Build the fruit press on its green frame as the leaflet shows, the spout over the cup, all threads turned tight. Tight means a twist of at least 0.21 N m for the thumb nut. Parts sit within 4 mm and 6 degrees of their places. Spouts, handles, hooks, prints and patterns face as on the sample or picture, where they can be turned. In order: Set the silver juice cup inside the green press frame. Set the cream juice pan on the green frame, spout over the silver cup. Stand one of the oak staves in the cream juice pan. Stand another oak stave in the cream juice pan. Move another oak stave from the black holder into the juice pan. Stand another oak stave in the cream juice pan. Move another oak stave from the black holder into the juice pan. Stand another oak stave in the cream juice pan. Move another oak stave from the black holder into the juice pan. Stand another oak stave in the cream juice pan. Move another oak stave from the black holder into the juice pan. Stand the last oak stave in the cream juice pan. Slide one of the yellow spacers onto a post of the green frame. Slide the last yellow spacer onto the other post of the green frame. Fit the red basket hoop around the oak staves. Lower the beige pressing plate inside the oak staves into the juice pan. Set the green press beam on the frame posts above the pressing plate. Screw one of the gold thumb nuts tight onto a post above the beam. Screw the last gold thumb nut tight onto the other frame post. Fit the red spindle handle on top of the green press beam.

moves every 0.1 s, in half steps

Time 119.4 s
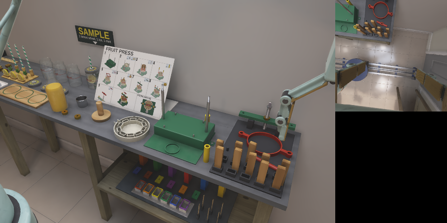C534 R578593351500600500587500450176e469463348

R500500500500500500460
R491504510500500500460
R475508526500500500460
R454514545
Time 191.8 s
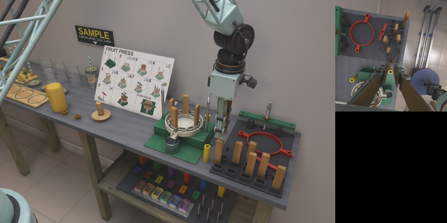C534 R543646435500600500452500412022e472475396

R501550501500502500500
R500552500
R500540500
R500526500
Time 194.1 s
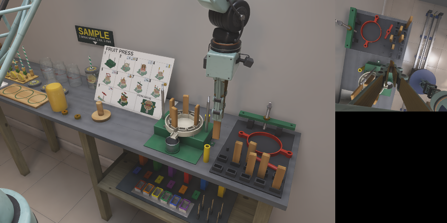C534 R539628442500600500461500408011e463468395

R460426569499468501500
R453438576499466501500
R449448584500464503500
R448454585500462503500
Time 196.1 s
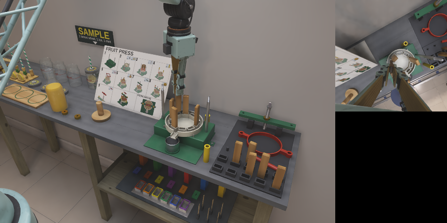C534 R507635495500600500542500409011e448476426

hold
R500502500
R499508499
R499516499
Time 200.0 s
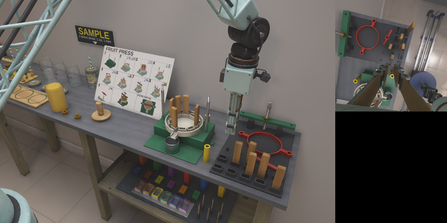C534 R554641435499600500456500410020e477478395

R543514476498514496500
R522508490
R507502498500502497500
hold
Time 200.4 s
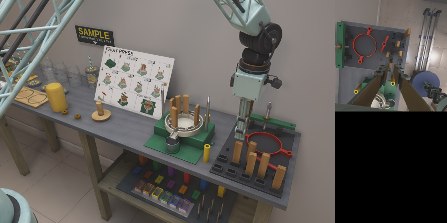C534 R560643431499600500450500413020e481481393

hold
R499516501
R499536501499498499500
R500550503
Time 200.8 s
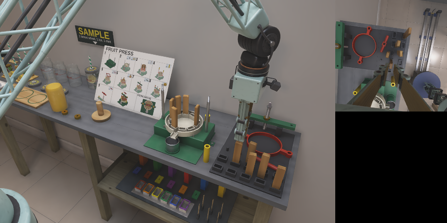C534 R560647432500600500451500413020e482482394

R499552501
R500542500
R500528500
R500512500
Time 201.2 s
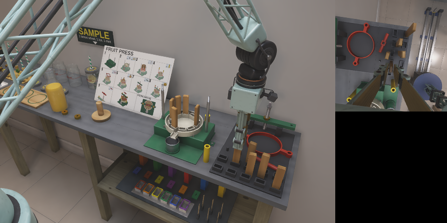C534 R560656432500600500451499413020e486487396

hold
hold
R500500500500500500489
hold
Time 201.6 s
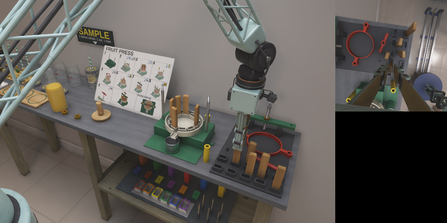C534 R560656432500600500451500413016e486487396

hold
hold
hold
R500500500500500500497
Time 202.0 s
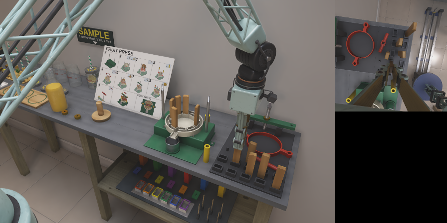C534 R560656432500600500451500413011e486487396

hold
hold
R500478500
R499454501
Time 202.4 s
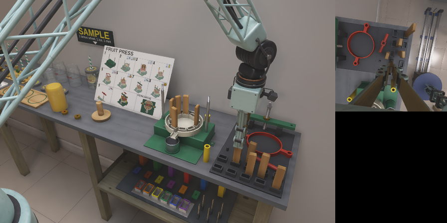C534 R560653432500600500451500413011e485486396

R495426503500502500500
R489412509500506500500
R477402517500510500500
R466406526499514501500
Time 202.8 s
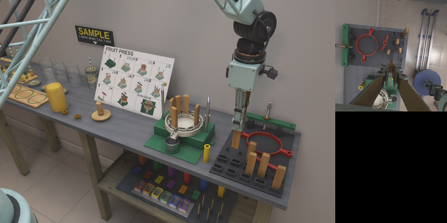C534 R556634434501600500446501416011e475476393

R454418537499520501500
R443430546500526503500
R431442553500530503500
R427452558500532503500
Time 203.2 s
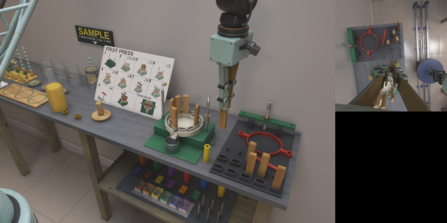C534 R543619445501600500430501429011e462467394

R423456560500532503500
R424458558500532503500
R423458560500534503500
R423458560500534503500
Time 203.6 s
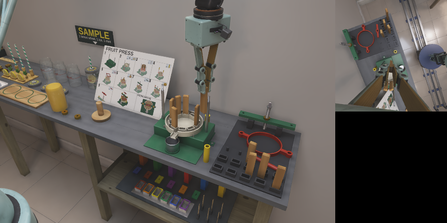C534 R526610458501600499414501448011e449461398

R424458561500534503500
R424462561502534504500
R421470561502534504500
R421482561503534503500
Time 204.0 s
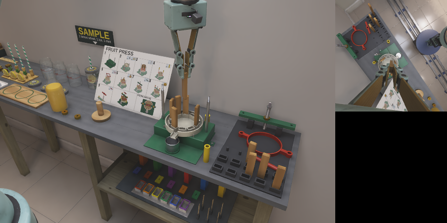C534 R509602471501600499404501472011e437457400

R428518556501530501500
R443556546500524503500
R465586530502516504500
R484600512
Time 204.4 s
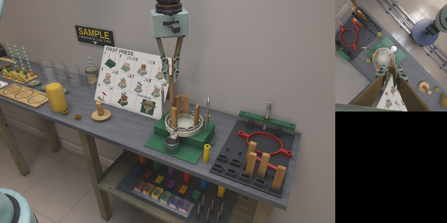C534 R499615479501600498401501488011e435459408

R496602502503502503500
R500596500
R501574499
R501548499
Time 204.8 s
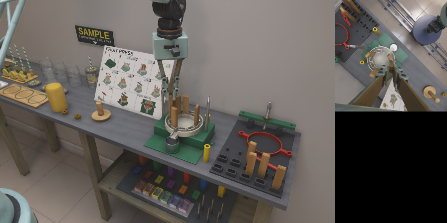C534 R498633479500600499401499488011e442466416

R500522500
R500506500
hold
hold
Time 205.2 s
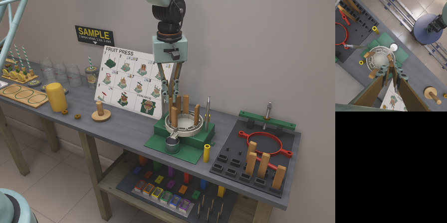C534 R498635479500600499401500488011e443467417

R501510501
R501518501
R500520500
R499516499
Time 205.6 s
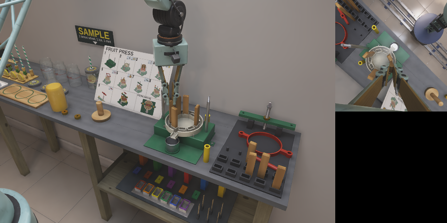C534 R499638479500600499401500488011e444469419

R500518500
R500524500
R500524500
R500516500
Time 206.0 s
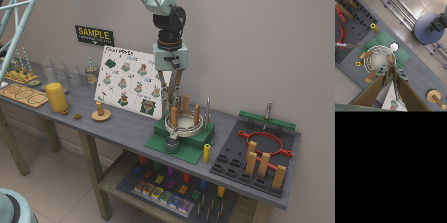C534 R499643479500600499401500488011e446471421

R500508500
hold
hold
R500502500500500500509
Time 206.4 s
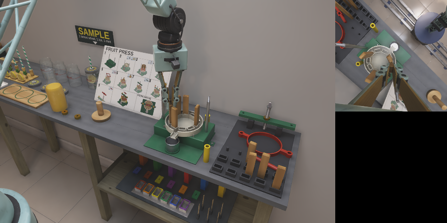C534 R499643479500600500401500488011e446471421

hold
hold
hold
hold
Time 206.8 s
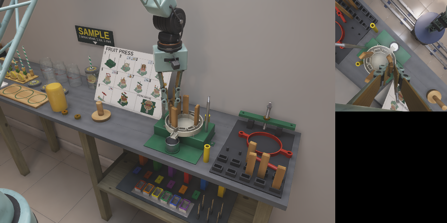C534 R499644479500600500401500488020e446471421

hold
hold
hold
hold
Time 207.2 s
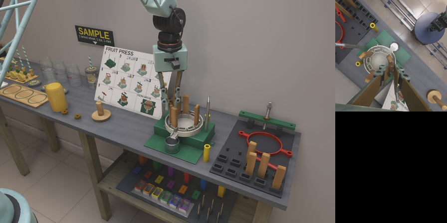C534 R499644479500600500401500488020e446471421

hold
R500478500
R503452497
R511422488500496500500
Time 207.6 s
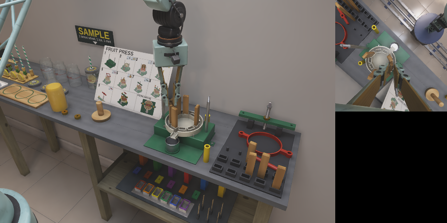C534 R499636479500600500401500488020e444469419

R524412476499492501500
R544428456499484501500
R566458441499476501500
R580492432499474501500
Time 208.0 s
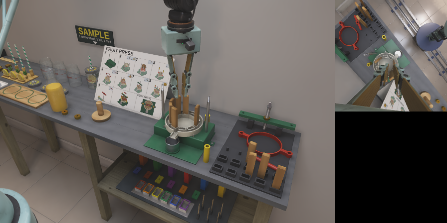C534 R510623469500600500403500474020e443463408

R584516430500474500500
R585528431500472500500
R586530434499472499500
R589532437497472497500
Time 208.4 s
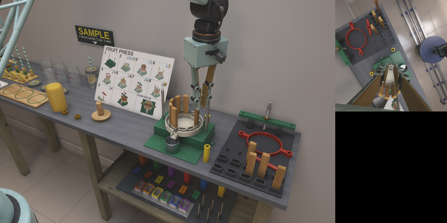C534 R528629454498600501411499455020e456467402

R589532440498472496500
R592532442498472496500
R593532444498472496500
R593534447498472496500
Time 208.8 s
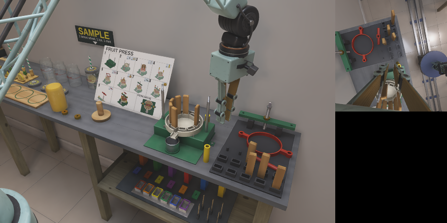C534 R548636442498600500423499436020e469474398

R593532449498472496500
R594530455498474496500
R590530460498476496500
R572524468498480496500
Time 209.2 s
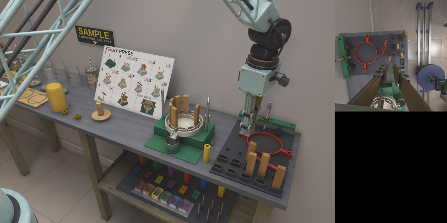C534 R568642432498600500436499423020e483484394

R548516479501486496500
R524506492
hold
R500500503498500496500
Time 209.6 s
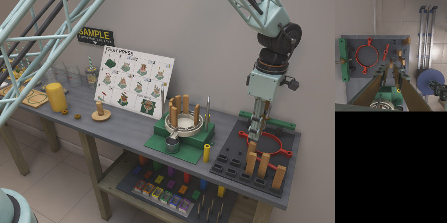C534 R572643431499600501440500420020e487487392

R500500500
R500504500
R499518501
R500534503
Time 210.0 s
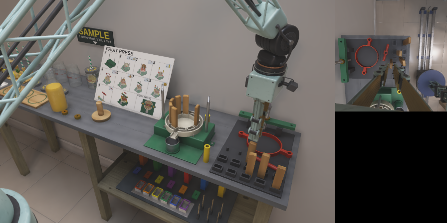C534 R572646431500600500440500420020e487487393

R500548503
R500552500
R500544500
R500528500
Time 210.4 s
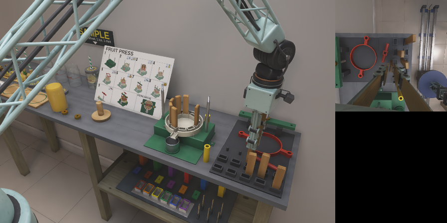C534 R572656431500600500440500420020e492492395

R500510500
hold
hold
R500500500500500500489
hold
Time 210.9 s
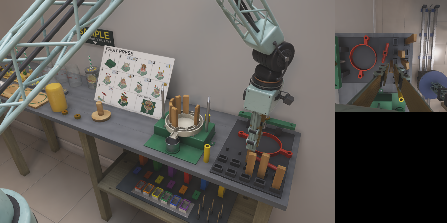C534 R572656431500600500440500420020e492493395

hold
hold
hold
hold
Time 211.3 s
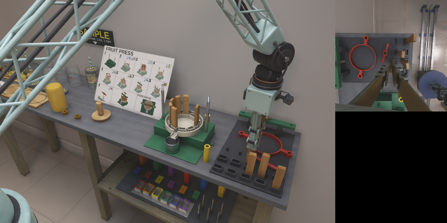C534 R572656431500600500440500420011e492493395

R500500500500500500497
hold
hold
R500478500
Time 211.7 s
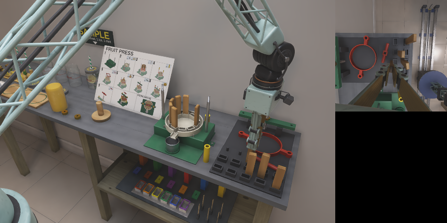C534 R572656431500600500440500420011e492493395

R499454501
R496424507
R497410519
R489410539499502501500
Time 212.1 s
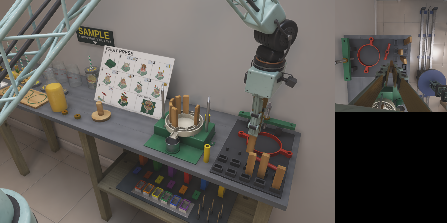C534 R572639434501600500440501420011e486486394

R481422561499504501500
R472448579499506501500
R461468591500506500500
R454488596500506500500
